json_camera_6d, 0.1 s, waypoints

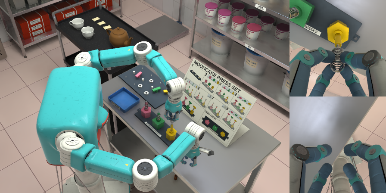R 207 299 1447, -1 71 71, -92 28 -28, 27, tips 0 -20 123, 20 0 123, 0 20 123, -20 0 123. L 139 104 1545, 0 71 71, 91 -29 29, 13, tips 0 14 122, 14 0 122, 0 -13 122, -12 0 121. Base. Camera 1339, -1 -71 -71
{"right": {"position": [0.207, 0.299, 1.447], "rotation": [0.395, 0.653, -0.646, -0.919, 0.276, -0.283], "gripper": 0.027, "thumb": [0.000, -0.020, 0.123], "index": [0.020, 0.000, 0.123], "middle": [0.000, 0.020, 0.123], "ring": [-0.020, 0.000, 0.123]}, "left": {"position": [0.139, 0.104, 1.545], "rotation": [-0.414, -0.644, 0.643, 0.910, -0.295, 0.291], "gripper": 0.013, "thumb": [0.000, 0.014, 0.122], "index": [0.014, 0.000, 0.122], "middle": [0.000, -0.013, 0.122], "ring": [-0.012, 0.000, 0.121]}, "base": [0.000, 0.000, 0.000]}

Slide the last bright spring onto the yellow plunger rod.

{"right": {"position": [0.207, 0.299, 1.447], "rotation": [0.403, 0.647, -0.647, -0.915, 0.278, -0.291], "gripper": 0.027, "thumb": [0.000, -0.020, 0.123], "index": [0.020, 0.000, 0.123], "middle": [0.000, 0.020, 0.123], "ring": [-0.020, 0.000, 0.123]}, "left": {"position": [0.141, 0.117, 1.559], "rotation": [-0.415, -0.640, 0.647, 0.910, -0.297, 0.290], "gripper": 0.000, "thumb": [0.000, 0.005, 0.118], "index": [0.002, 0.000, 0.116], "middle": [0.000, -0.001, 0.115], "ring": [-0.001, 0.000, 0.115]}, "base": [-0.001, 0.000, 0.001]}
